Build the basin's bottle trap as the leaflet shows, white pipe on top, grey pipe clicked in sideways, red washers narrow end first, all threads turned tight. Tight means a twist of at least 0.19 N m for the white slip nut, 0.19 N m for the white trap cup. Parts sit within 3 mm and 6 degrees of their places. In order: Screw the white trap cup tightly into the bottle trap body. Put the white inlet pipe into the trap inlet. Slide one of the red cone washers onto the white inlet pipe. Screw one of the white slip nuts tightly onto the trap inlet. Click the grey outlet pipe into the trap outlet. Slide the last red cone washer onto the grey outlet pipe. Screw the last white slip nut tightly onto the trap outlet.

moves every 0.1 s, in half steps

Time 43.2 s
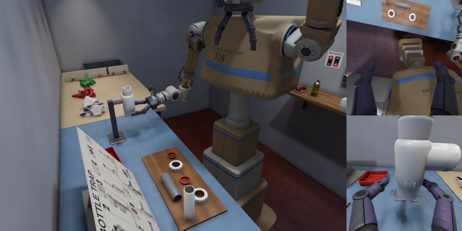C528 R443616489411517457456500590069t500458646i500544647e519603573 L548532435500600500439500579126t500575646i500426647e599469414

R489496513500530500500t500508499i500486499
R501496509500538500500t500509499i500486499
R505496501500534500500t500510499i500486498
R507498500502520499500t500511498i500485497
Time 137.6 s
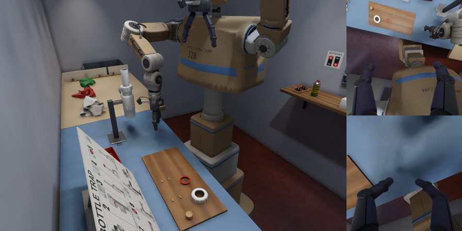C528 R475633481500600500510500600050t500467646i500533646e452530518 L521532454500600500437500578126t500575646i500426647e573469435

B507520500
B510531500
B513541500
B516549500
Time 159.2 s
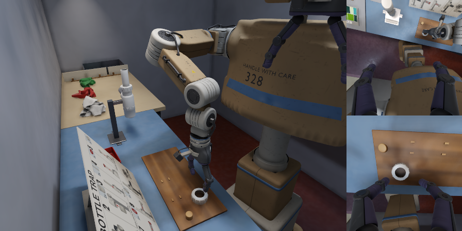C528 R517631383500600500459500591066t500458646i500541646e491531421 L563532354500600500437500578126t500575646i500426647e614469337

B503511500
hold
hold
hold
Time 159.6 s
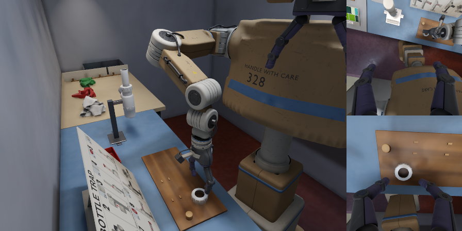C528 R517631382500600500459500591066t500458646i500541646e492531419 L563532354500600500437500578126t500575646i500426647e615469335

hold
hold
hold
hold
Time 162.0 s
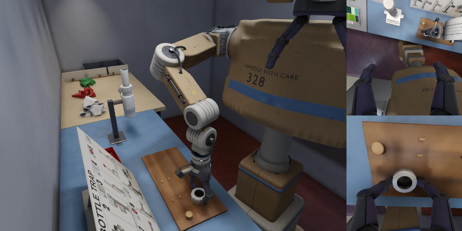C528 R517645381500600500459500591050t500467646i500533646e494541417 L564532353500600500437500578126t500575646i500426647e615469334

Ri500469491
hold
R501492502
R501482502
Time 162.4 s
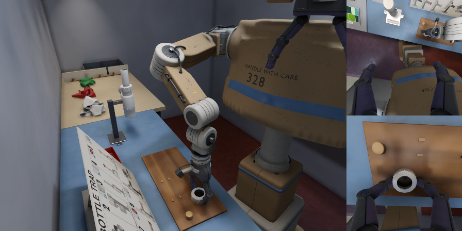C528 R517645381500600500459500591050t500467646i500533646e494541417 L564532353500600500437500578126t500575646i500426647e615469334

R501468502
R501454502
R502442503
R501432502
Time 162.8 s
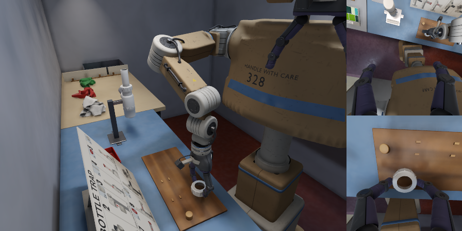C528 R517634381500600500459500591050t500467646i500533646e492535418 L564532353500600500437500578126t500575646i500426647e615469334

R501442502
R501458502
R501478502
R501490502
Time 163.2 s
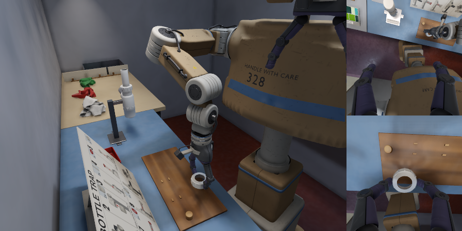C528 R517627381500600500459500591050t500467646i500533646e492529419 L564532353500600500437500578126t500575646i500426647e615469334

hold
hold
hold
B499497500
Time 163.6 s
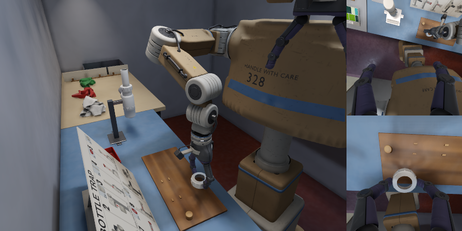C528 R517627381500600500459500591050t500467646i500533646e492529419 L564532353500600500437500578126t500575646i500426647e615469334

B497490500
B494482500
R500498507 B492475500
B490468500
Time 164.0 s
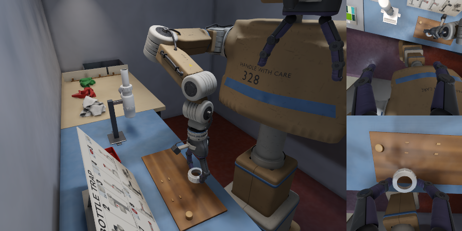C528 R514627389500600500459500591050t500467646i500533646e489529426 L561532361500600500437500578126t500575646i500426647e612469341

B488461500
B486454500
B485450500
B484445500
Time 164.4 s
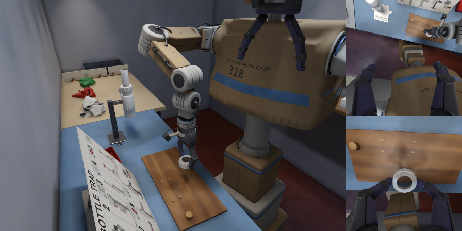C528 R506627407500600500459500591050t500467646i500533646e482529443 L553532380500600500437500578126t500575646i500426647e605469358

B483442500
B481438500
B481438500
B480435500
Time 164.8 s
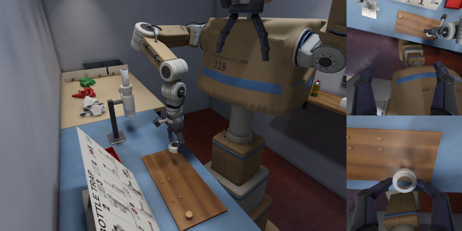C528 R497627432500600500459500591050t500467646i500533646e472529466 L543532404500600500437500578126t500575646i500426647e596469382

B480436500
B481439500
B482440500
B483443500
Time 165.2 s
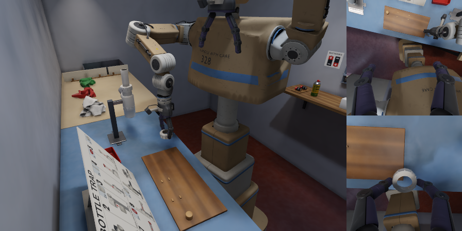C528 R486627456500600500459500591050t500467646i500533646e462529491 L533532428500600500437500578126t500575646i500426647e586469406

B484446500
B485453500
B487457500
B489463500
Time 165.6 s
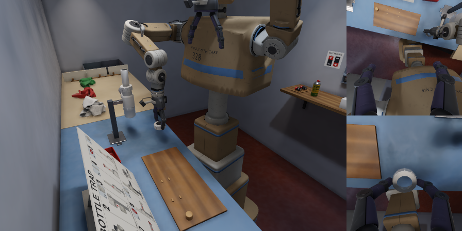C528 R479627475500600500459500591050t500467646i500533646e454529511 L525532447500600500437500578126t500575646i500426647e578469426

B491470500
B493478500
B495485500
hold
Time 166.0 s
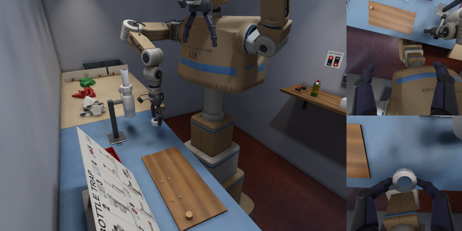C528 R475627483500600500459500591050t500467646i500533646e451529520 L522532456500600500437500578126t500575646i500426647e574469435

hold
hold
hold
hold
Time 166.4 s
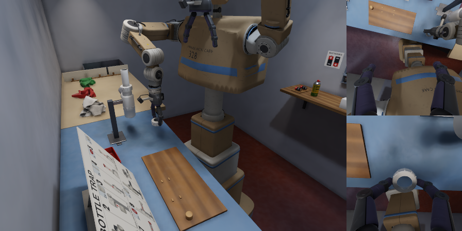C528 R476627483500600500459500591050t500467646i500533646e450529521 L522532455500600500437500578126t500575646i500426647e574469436

hold
R503498510491500496500
R506500515481500491500
R511504523465500484500
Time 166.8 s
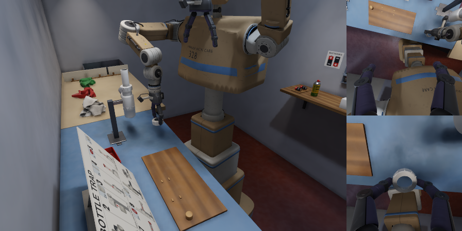C528 R477628484504600491459510591050t500467646i500533646e447530525 L522532455500600500437500578126t500575646i500426647e574469436

R514506531452500477500
R517506537446500476500
R514504540446500476500
R504500554445502474500
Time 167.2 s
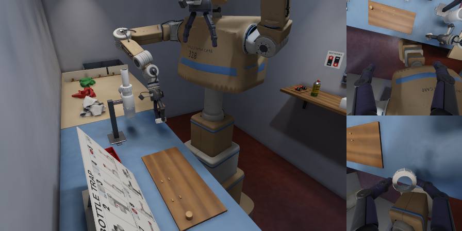C528 R480629490520588457464548580050t500467646i500533646e433540552 L522532455500600500437500578126t500575646i500426647e574469436

R486492571443502473500
R466482589444502475500
R454476599444500475500
R447472603442500476500
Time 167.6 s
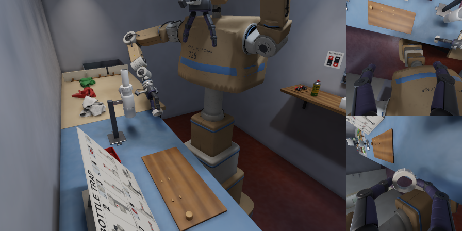C528 R475626505532565431475576560050t500467646i500533646e437550598 L522532456500600500437500578126t500575646i500426647e574469436

R441468604442500476500
R437462597448500479500
R430458587454500481500
R422450580457500481500
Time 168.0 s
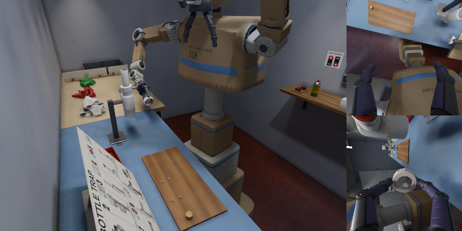C528 R459616526538527412489596525050t500467646i500533646e448547617 L522532455500600500437500578126t500575646i500426647e574470436

R416446579459498482500
R421448567463498485500
R426454552470498488500
R437462527481496491500
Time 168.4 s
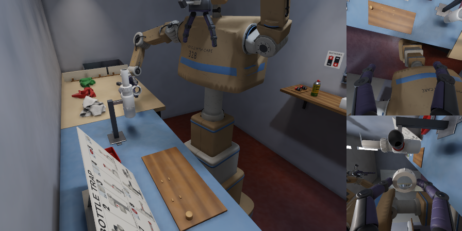C528 R442606539540503408498600503050t500467646i500533646e449552617 L522532455500600500437500578126t500575646i500426647e574470436

R443470506e500560472
R454476492496500498500e499546475
R466482490e501534481
Re502518492
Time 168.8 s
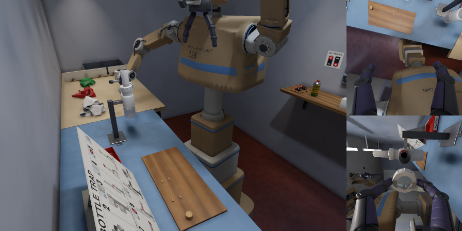C528 R433602538541500409500600500050t500467646i500533646e449561613 L522532455500600500437500578126t500575646i500426647e574469435

R498494497
hold
hold
hold
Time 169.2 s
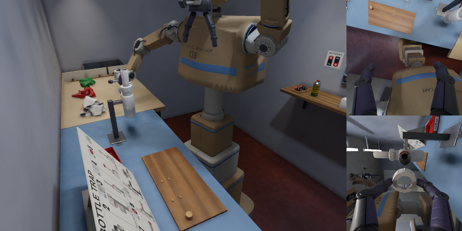C528 R432602538541500409500600500050t500467646i500533646e449561612 L522532455500600500437500578126t500575646i500426647e574469435

hold
R505496497
R509496495
hold
